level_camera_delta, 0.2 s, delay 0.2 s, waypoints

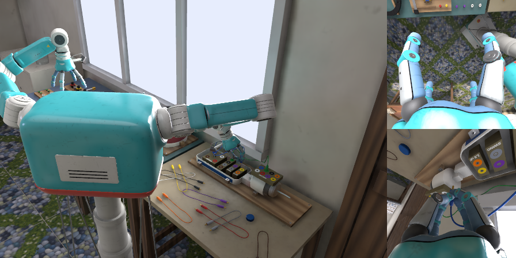R 228 873 1232, 48 86 -15, 60 -20 77, 1, tips 0 0 122, 6 0 124, 0 14 121, -12 0 121. L -557 572 1367, 0 100 0, 100 0 -5, 126, tips 0 73 123, 73 0 123, 0 -73 123, -73 0 123. Base. Camera 1046, 1 50 87, 100 -2 0

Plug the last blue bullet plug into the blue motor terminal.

R586498495518507478499t500522482i464500466m500470477r528500478 L500500500499500500500
